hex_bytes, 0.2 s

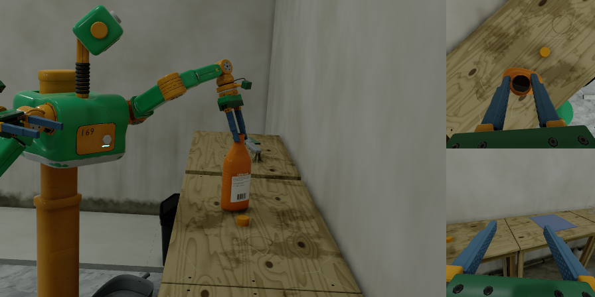R -409 285 1327, 94 7 -34, -35 6 -94, 80. L 78 364 1755, 32 92 -23, -58 0 -81, 33. Camera 1446, 1 22 97, 100 -6 0

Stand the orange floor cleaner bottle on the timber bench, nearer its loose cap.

80080080080080080000080282D8427E07FA84BB54
